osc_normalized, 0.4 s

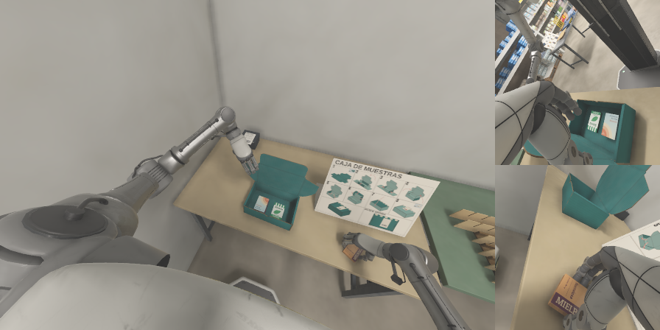R 464 -359 797, 0 0 -100, 50 87 0, 54, tips 13 15 134, 25 85 135, 7 86 135, -11 85 132. L 586 193 1038, 18 -20 -96, 69 72 -2, 63, tips 12 -11 134, 25 -91 136, 7 -90 135, -11 -92 131. Base. Camera 128 25 1614, 61 22 -76, 33 -94 0

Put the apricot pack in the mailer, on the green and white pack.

[-0.003, 0.002, 0.192, 0.000, 0.000, 0.000, 0.26, 0.001, 0.007, -0.001, -0.006, -0.014, 0.001, -0.006, -0.019, -0.003, 0.000, 0.000, 0.000, 0.000, 0.000, 0.000, 0.000, 0.000, 0.000, -0.23, 0.000, 0.000, 0.000, 0.000, 0.000, 0.000, 0.000, 0.000, 0.000, 0.000, 0.000, 0.000, 0.000, 0.000, 0.000]
